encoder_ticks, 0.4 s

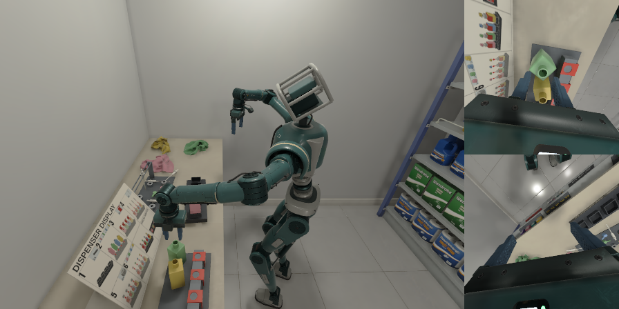R joints 112 34 -86 104 -67 101 -107, 401 -113 358, 0 0 -100, 0 100 0, 110. L joints -26 105 7 81 -73 74 -76, 385 582 173, -2 0 -100, -93 -36 2, 42. Torso joints 441. Base. Camera -24 1039 883, 32 -81 -50, -92 -38 4
3328,2438,1071,3232,1280,3200,830,110,1751,3247,2125,2970,1222,2888,1183,42,441,0,0,2048

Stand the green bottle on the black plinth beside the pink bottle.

3328,2438,1071,3232,1280,3200,829,110,1726,3230,2116,2984,1202,2843,1198,42,441,0,0,2048
